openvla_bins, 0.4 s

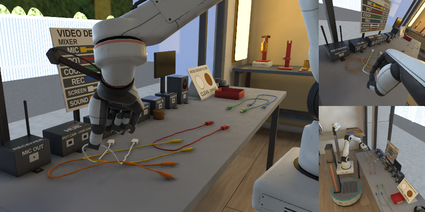R -149 95 666, -28 92 26, 8 -25 97, 0, tips 25 56 155, 26 74 157, 9 64 89, -15 61 79, -31 59 72. Base. Camera 372, 0 -97 -25

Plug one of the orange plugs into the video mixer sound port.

128 126 128 128 128 128 0 128 127 128 128 129 128 128 128 129 128 128 129 128 128 128 128 128 128
